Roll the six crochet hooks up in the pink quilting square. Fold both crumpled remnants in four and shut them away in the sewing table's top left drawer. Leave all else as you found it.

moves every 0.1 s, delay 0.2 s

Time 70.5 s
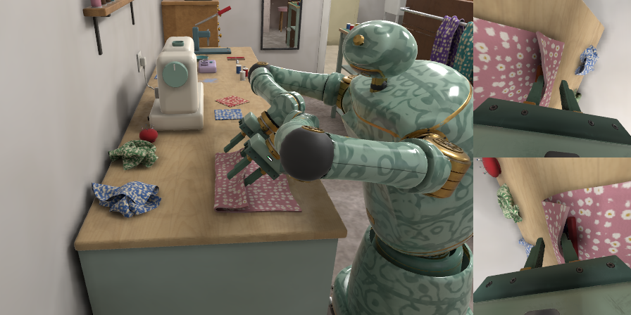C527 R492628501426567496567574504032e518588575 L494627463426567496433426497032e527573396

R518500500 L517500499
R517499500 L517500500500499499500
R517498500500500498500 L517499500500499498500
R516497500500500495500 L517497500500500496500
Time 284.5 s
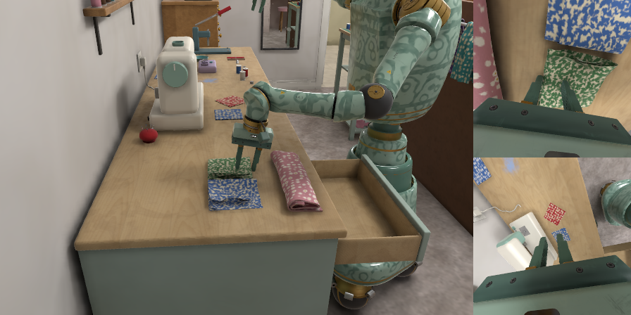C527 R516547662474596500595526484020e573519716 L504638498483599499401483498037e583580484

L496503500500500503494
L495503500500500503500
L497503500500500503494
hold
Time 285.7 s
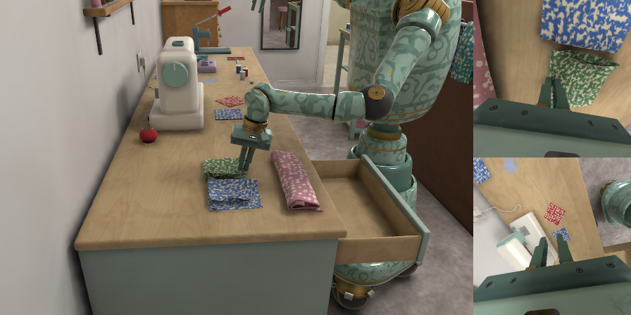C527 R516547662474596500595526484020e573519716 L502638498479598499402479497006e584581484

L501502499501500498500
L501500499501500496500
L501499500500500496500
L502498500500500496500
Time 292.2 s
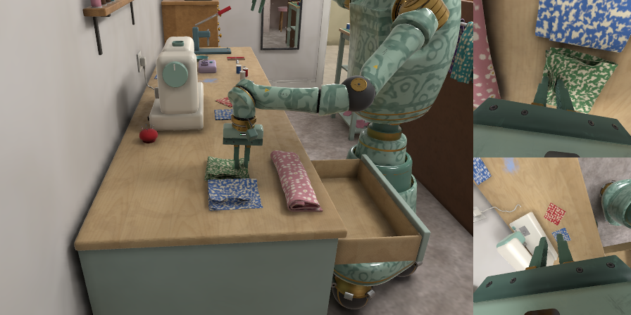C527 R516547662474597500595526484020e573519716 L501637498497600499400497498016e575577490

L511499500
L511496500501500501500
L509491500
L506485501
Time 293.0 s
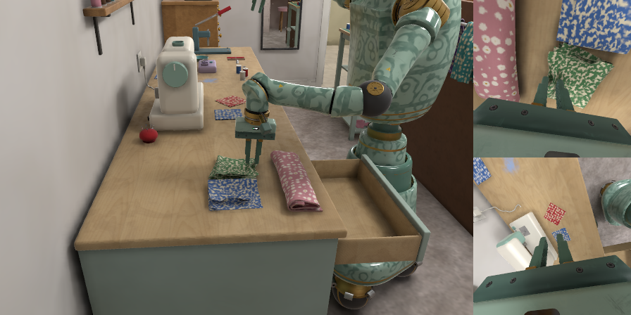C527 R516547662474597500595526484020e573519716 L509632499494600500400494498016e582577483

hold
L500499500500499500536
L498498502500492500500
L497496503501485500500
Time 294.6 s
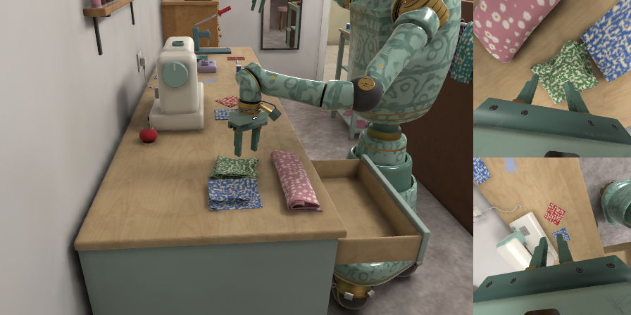C527 R516547662474596500595526484020e573519716 L504627504495600500426496433052e577576486

L496500506500482500500
L495501506500482500500
L495502505501482501500
L496502506501482501500
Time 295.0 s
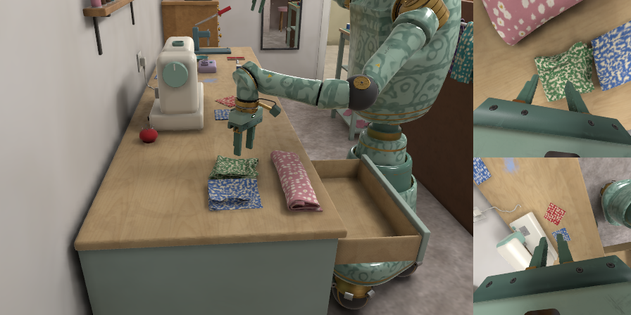C527 R516547662474597500595526484020e573519716 L502627506495600499446496416052e575575488

L496502505500481500500
L495502505500481500500
L495502506500482501500
L497502506500483501500
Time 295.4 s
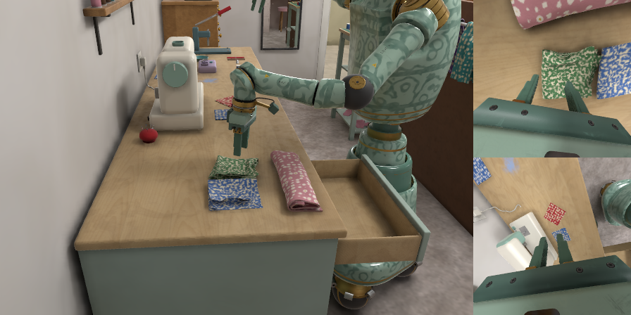C527 R516547662474596500595526484020e573519716 L500628508495600498471496404052e573576491

L498501504501489500500
hold
L500499500500500500500
hold
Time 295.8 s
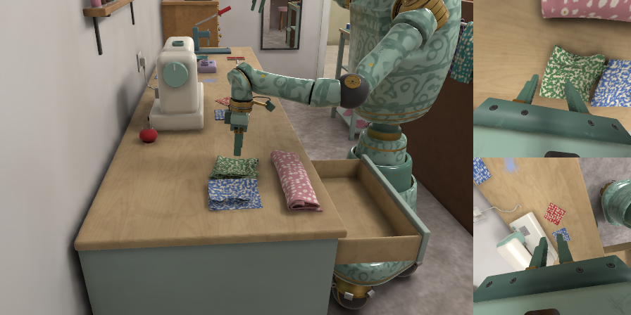C527 R516547662474596500595526484020e573519716 L498629510495600496492496400052e571576494

L501500499500501500491
L500506500500502500500
L498513501500503499500
L498515501500504499500
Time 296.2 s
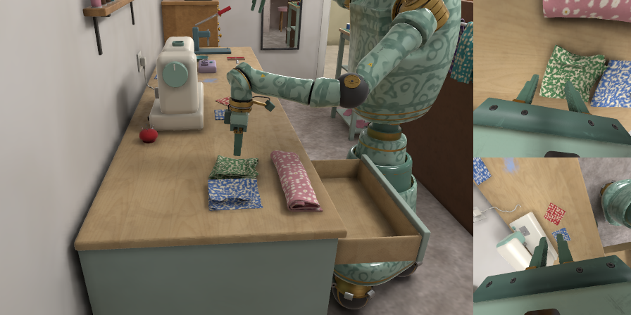C527 R516547662474596500595526484020e573519716 L498629510495600497493496400052e571576494

L499513500500503499500
L500511500
L500509500
L500508500
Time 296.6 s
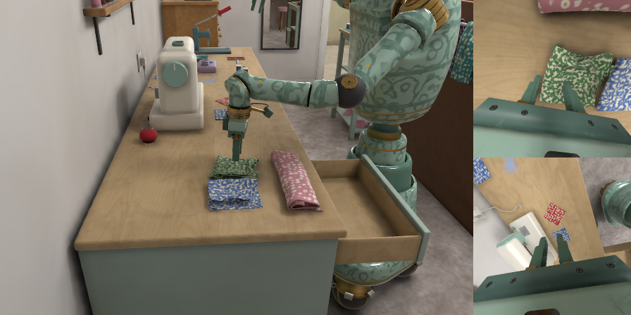C527 R516547662474597500595526484020e573519716 L497635510496600497489497401043e570577496

L500507500
L501504500
hold
L501501500
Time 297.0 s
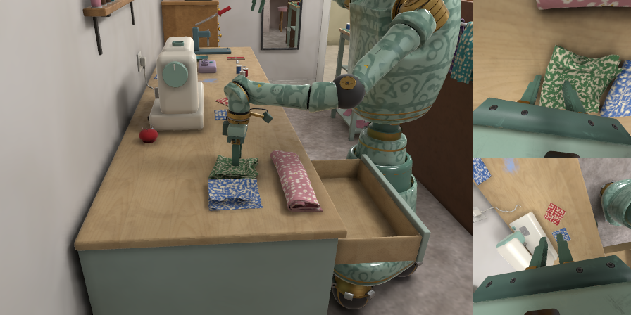C527 R516547662474596500595526484020e573519716 L497639510497600497488497401043e570578498

L500501500
hold
L501501500501500500494
hold
L500501500500500500494
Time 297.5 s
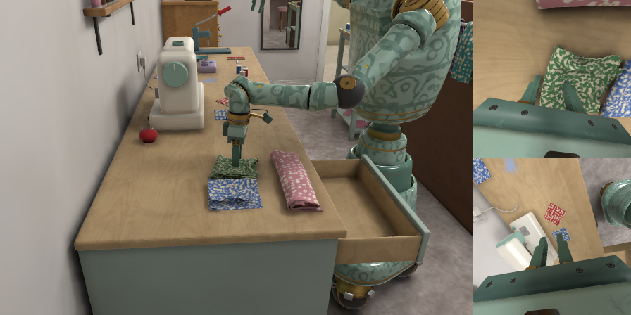C527 R516547662474596500595526484020e573519716 L497639510496600497488496401041e570578498

hold
L500501501500500500494
hold
L501501500501500500494
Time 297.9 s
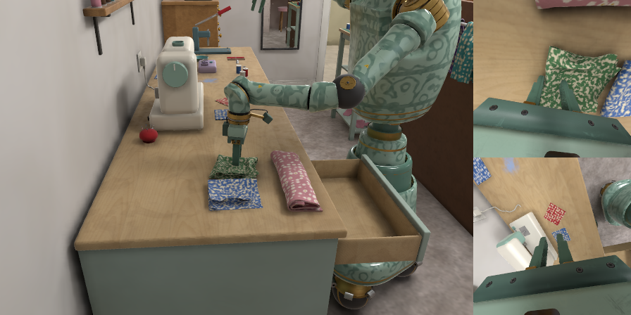C527 R516547662474596500595526484020e573519716 L497639510496600497488496401026e570578498

hold
L501501500500500500494
L501501501500500500500
L500501501500500500495
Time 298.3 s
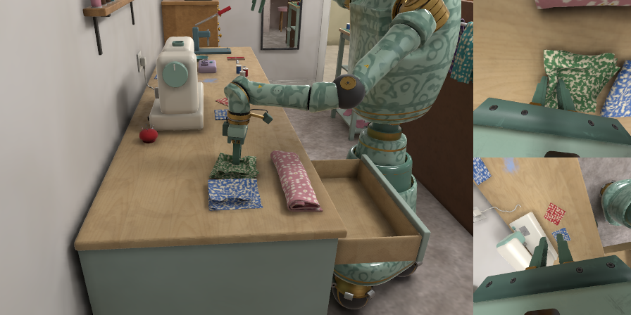C527 R516547662474596500595526484020e573519716 L497639510496600497488497401014e570578498

hold
L501501500500500500497
hold
L501502499501500500497
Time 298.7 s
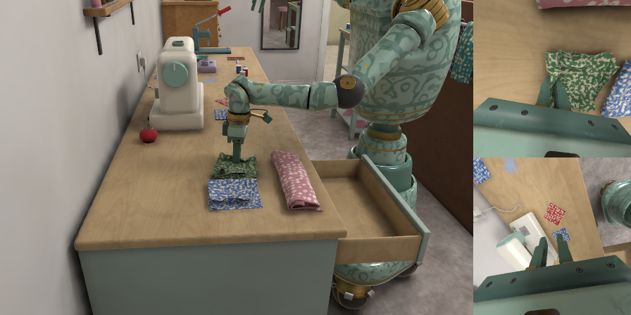C527 R516547662474596500595526484020e573519716 L497639510496600497488496401003e570578498

hold
L501501499500500500500
L501501499499500500504
hold
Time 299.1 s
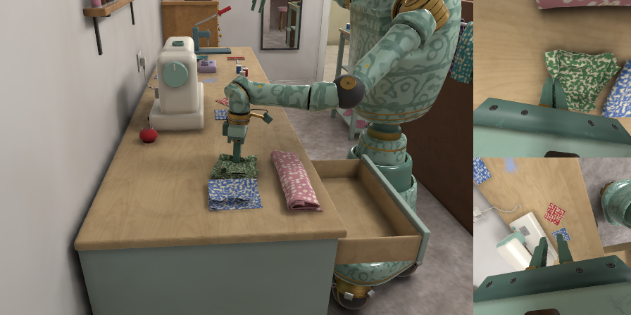C527 R516547662474596500595526484020e573519716 L497639510496600498488497401002e570578498

L500502499500500500500
hold
hold
L501501499
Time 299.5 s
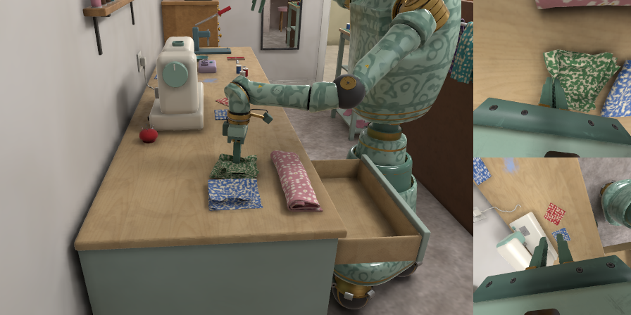C527 R516547662474596500595526484020e573519716 L497639510496600497488497401002e570578498

L501501498
hold
hold
hold
hold
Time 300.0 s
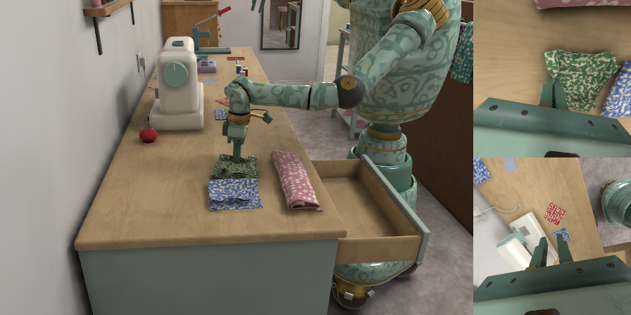C527 R516547662474596500595526484020e573519716 L497639510496600497488497401002e570578497

L501494498
L501486497501499501500
L501480497
L502478497501498501500
L503476496501498501500
L504474494501497501500
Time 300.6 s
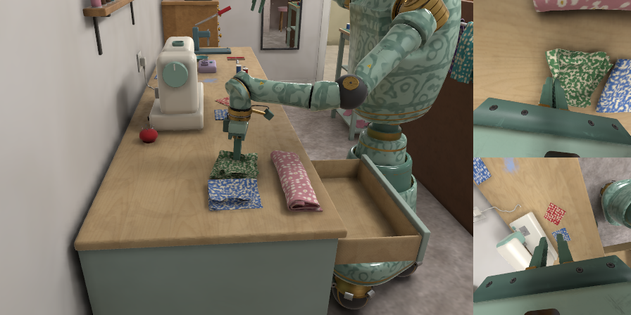C527 R516547662474597500595526484020e573519716 L498634509495600498489498401002e571577495

L505472494
L505472493501497500500e502494491
L506471494501497500500
L509471495501497499500
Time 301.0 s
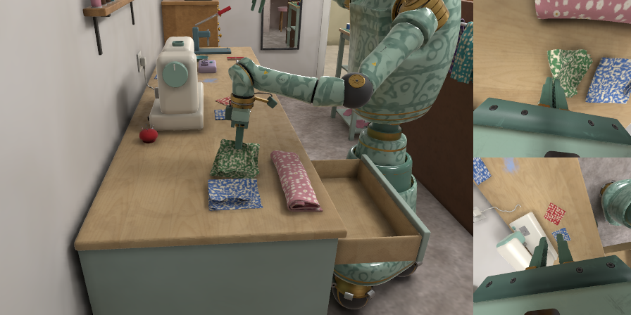C527 R516547662474597500595526484020e573519716 L499624507493600499492499400002e572574490

L512470496500497498500
L514470496500497498500
L514470497500498497500
L514472497500498497500
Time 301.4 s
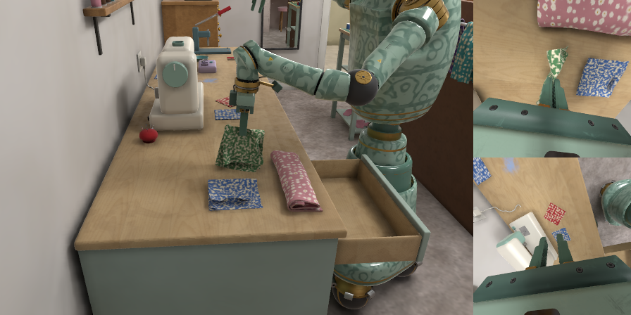C527 R516547662474597500595526484020e573519716 L502611505494600500497500400002e574571485

L509481499
L504493500
L501499500
hold
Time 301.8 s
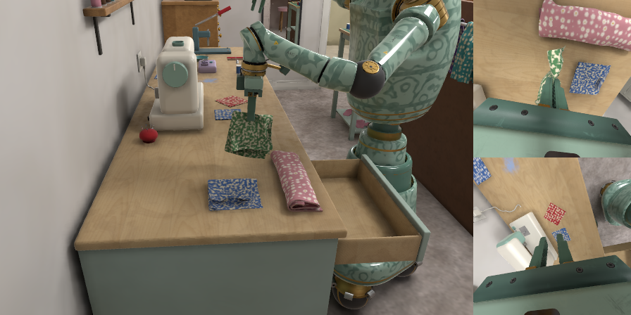C527 R516547662474596500595526484020e573519716 L507601504496600499500499400002e574564480

hold
hold
hold
hold
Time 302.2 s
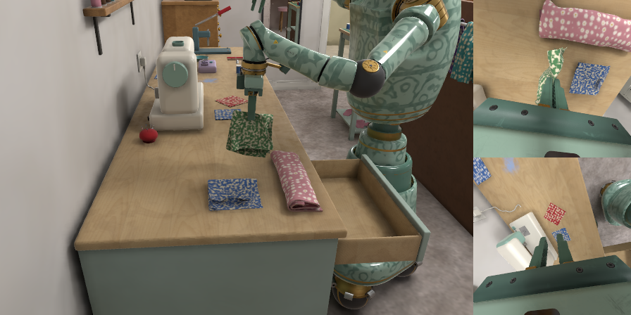C527 R516547662474597500595526484020e573519716 L507600504497600500500500400002e574564480

hold
hold
hold
hold
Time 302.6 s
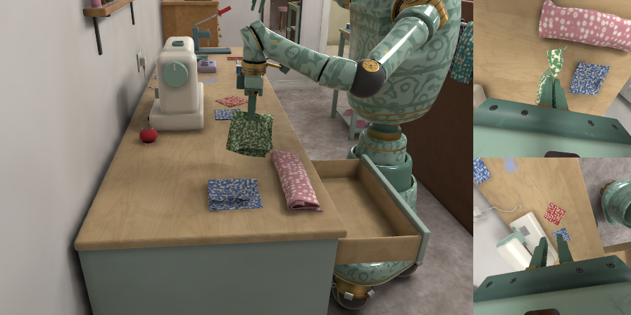C527 R516547662474597500595526484020e573519716 L507600504497600500500500400002e574564480

hold
hold
hold
hold
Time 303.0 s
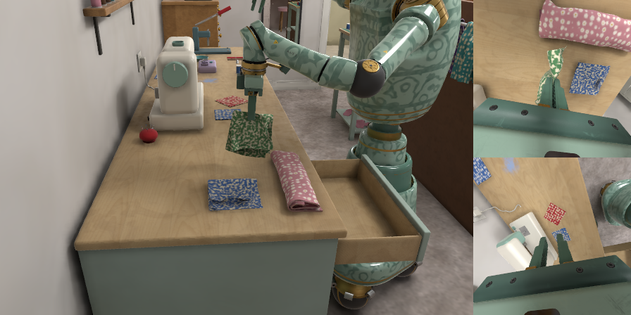C527 R516547662474597500595526484020e573519716 L507600504497600500500500400002e574564480

hold
hold
hold
hold
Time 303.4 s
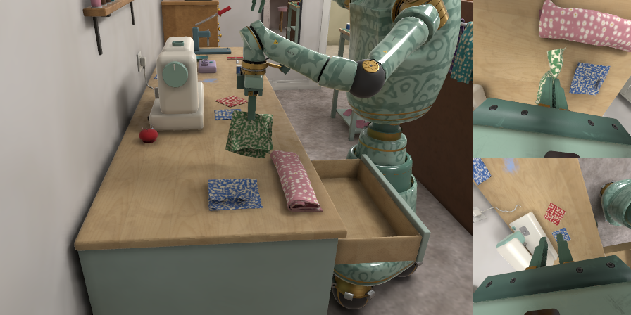C527 R516547662474597500595526484020e573519716 L507600504497600500500500400002e574564480

hold
hold
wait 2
L510489497500499500500
L520479494500498500500
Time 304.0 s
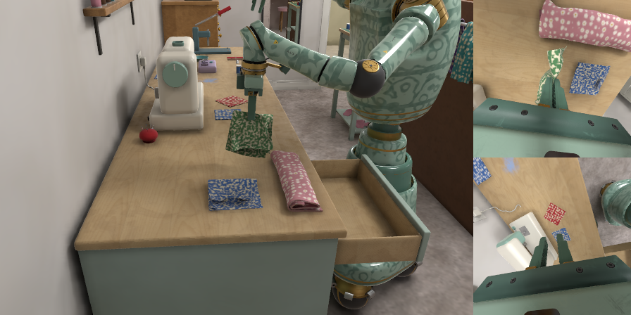C527 R516547662474597500595526484020e573519716 L507600504497600500500500400002e574564480

L531479492
L538486490500498499500
L544494488500498498500e533491474
L546498487e536492476
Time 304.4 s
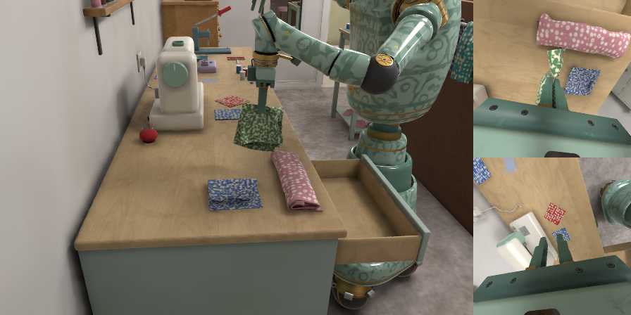C527 R516547662474597500595526484020e573519716 L516594501496600499502499400002e579560473

L547500487500499498500e539490477
L547500487500498498500
L548501487500498498500
L547501487500498498500
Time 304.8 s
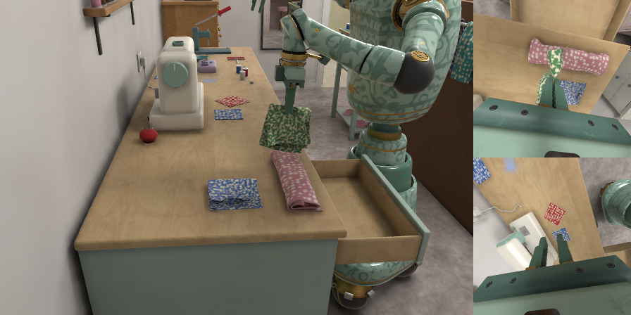C527 R516547662474597500595526484020e573519716 L534593496497600498504498400002e594556463

L548500487500498498500
L548500487500499498500
L547503488500499498500
L547506489500499498500
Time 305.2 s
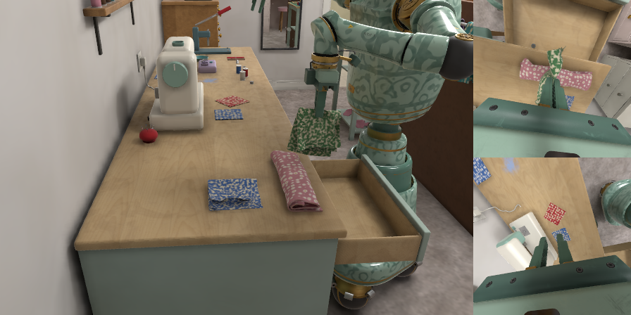C527 R516547662474597500595526484020e573519716 L551593491498600498507498400002e613546454

L544513492
L540521495
L536529496
L529533497
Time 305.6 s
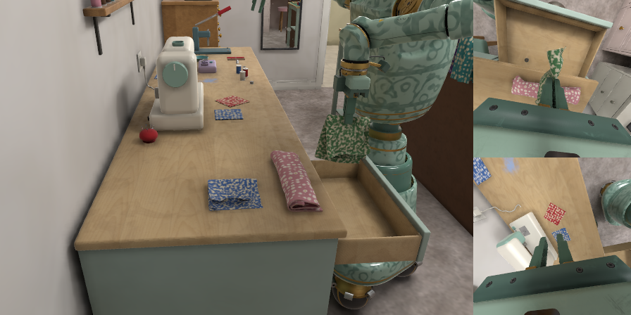C527 R516547662474596500595526483020e573519716 L572597487500600497507497400002e630522453

L519538498500499500500
L510542500
L504543501
L501543501500500500500
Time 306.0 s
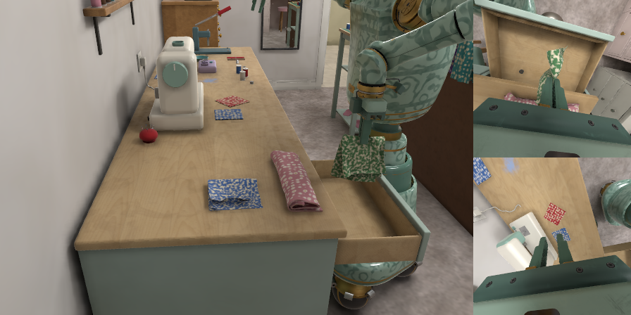C527 R516547662474596500595526484020e573519716 L582610485500600497508497400002e633517455

L500543500
L500541500
L500526500
hold
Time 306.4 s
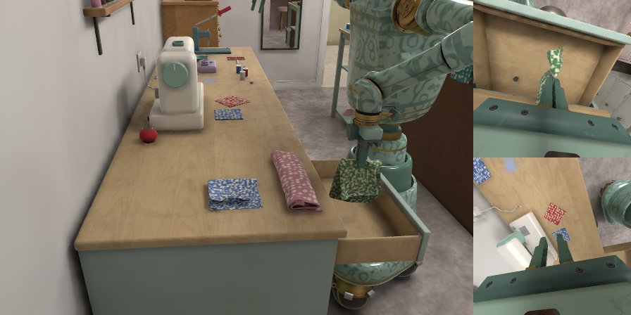C527 R516547662474596500595526484020e573519716 L583629485501600497508497400002e628530453

hold
hold
L500500500
hold
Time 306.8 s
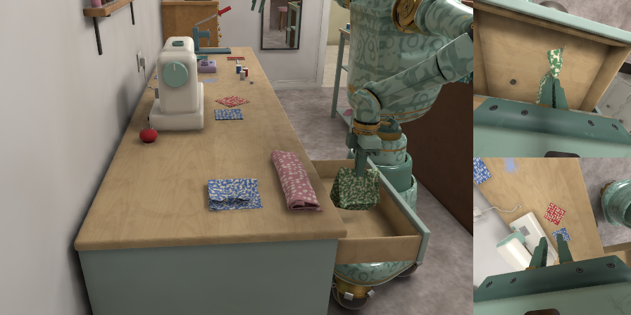C527 R516547662474596500595526484020e573519716 L583635485500600497508497400002e627535453

hold
hold
hold
hold
hold
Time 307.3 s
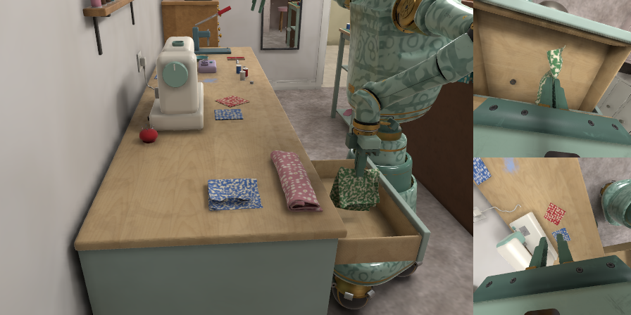C527 R516547662474596500595526484020e573519716 L583635485500600497508497400002e626535453

hold
L500506507
L500512514
L501515517
L501515517
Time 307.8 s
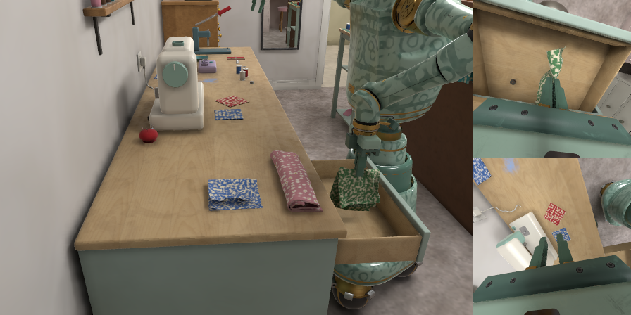C527 R516547662474596500595526484020e573519716 L583636486500600497508497400002e626536453

L501515518
L500515519
L499515519
L499515519e491523506
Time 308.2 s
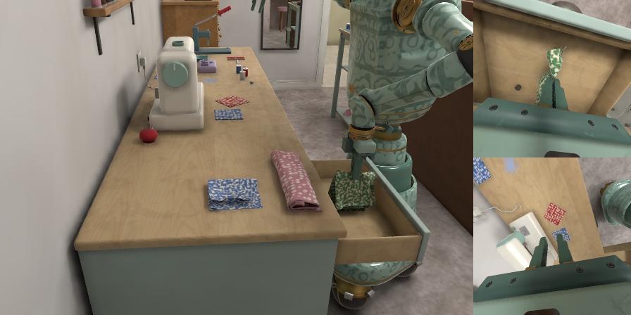C527 R516547662474596500595526484020e573519716 L583643493501600497508497400002e624546454

L500515519e491521506
L499515519
L499516520
L499516519
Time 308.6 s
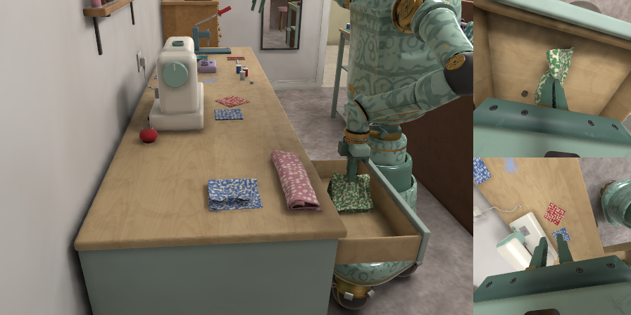C527 R516547662474597500595526484020e573519716 L582650501501600496508496400002e620556456

L499517519
L499517518
L499517518
L499516518
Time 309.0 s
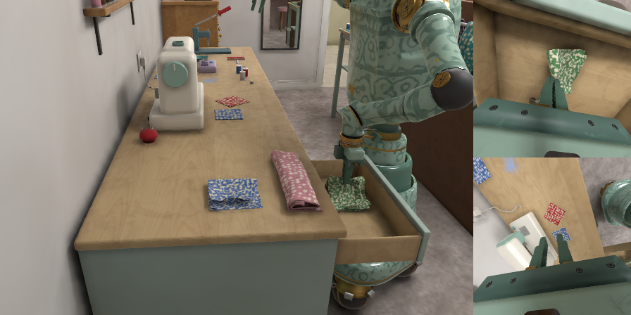C527 R516547662474596500595526484020e573519716 L582657509501600496508496400002e617566460

L499515516
L499514514
L499513512
L500511510
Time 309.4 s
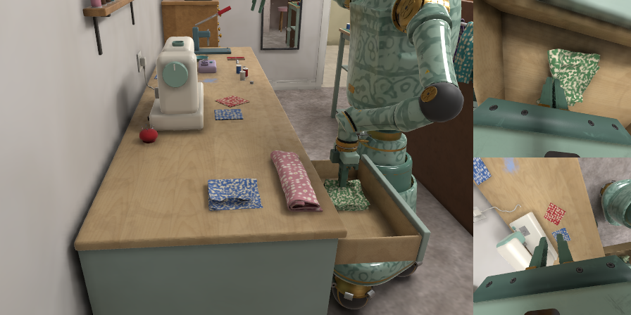C527 R516547662474597500595526484020e573519716 L581664517501600496508496400002e615575465

L500507506
hold
hold
hold
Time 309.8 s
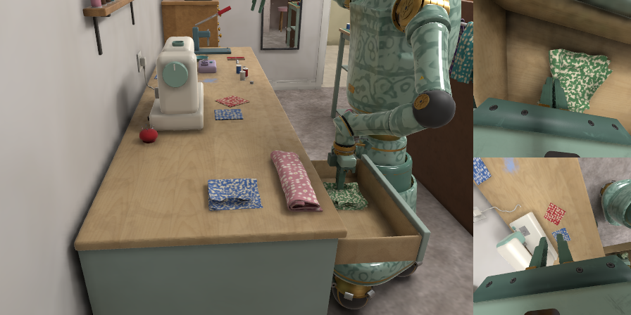C527 R516547662474597500595526484020e573519716 L581669521501600496507496400002e614579469

hold
L500502500
L500505501
L500507501
L500506501
hold
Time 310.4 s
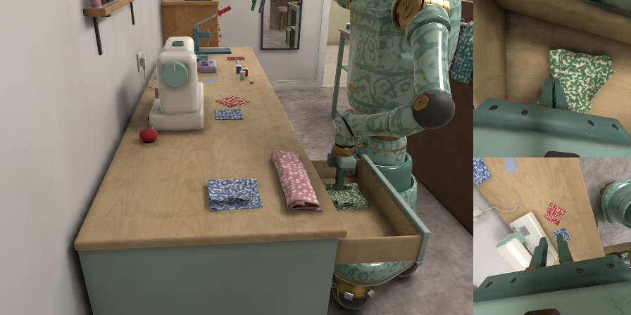C527 R516547662474596500595526484020e573519716 L581670521501600496508496400002e614580469

L501501500
L501500500
hold
L500500500500500500523
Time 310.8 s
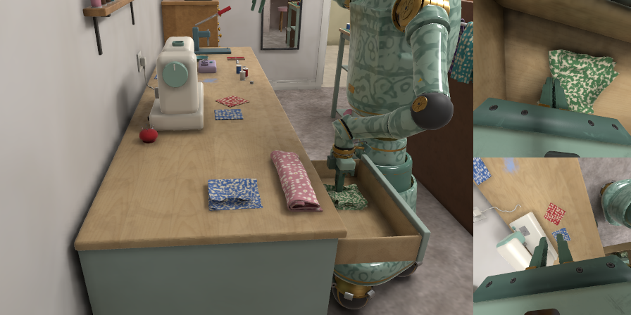C527 R516547662474596500595526484020e573519716 L581671521501600496507496400002e614581470

hold
hold
hold
hold
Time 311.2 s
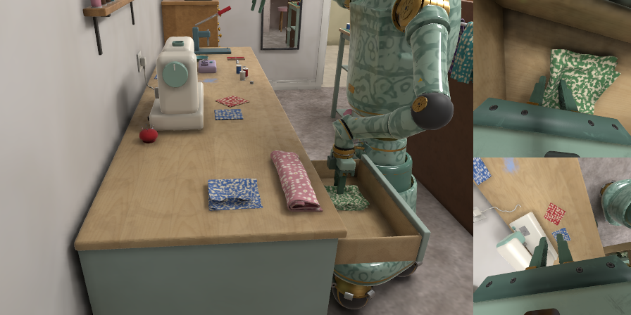C527 R516547662474596500595526484020e573519716 L581671521501600496507496400026e614581470

hold
L500492500
L500484500
L501480499
L501479497
L501474492
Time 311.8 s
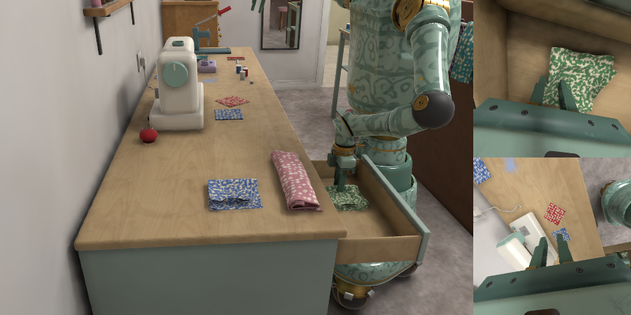C527 R516547662474597500595526484020e573519716 L581668521500600496507496400025e614580469

L501470488
L501467485
L501469485
L501480490
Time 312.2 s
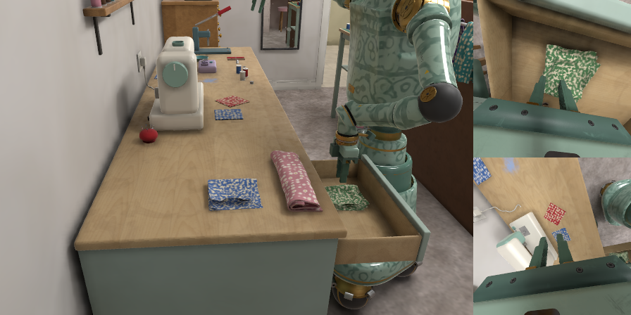C527 R516547662474597500595526484020e573519716 L581658518500600497508496400025e615573464

L501493496
hold
hold
L502514492501500500500
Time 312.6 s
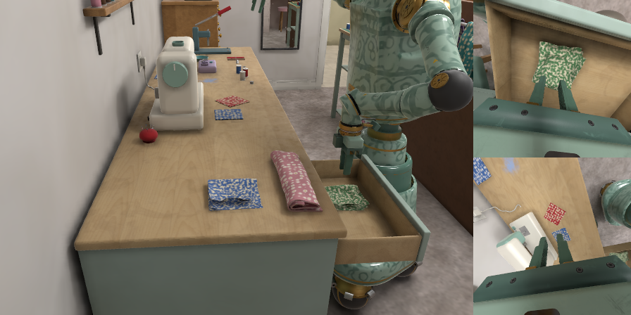C527 R516547662474597500595526484020e573519716 L582649514500600497508497400025e617565460

L503528485502500500500
L504534481502500500500
L503532482502500501500
L503527487
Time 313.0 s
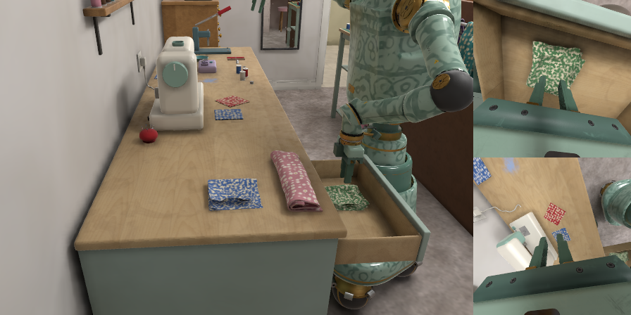C527 R516547662474596500595526484020e573519716 L582657510501600498508498400025e618566460

L502520492
L501515496
L500512499
L500511500
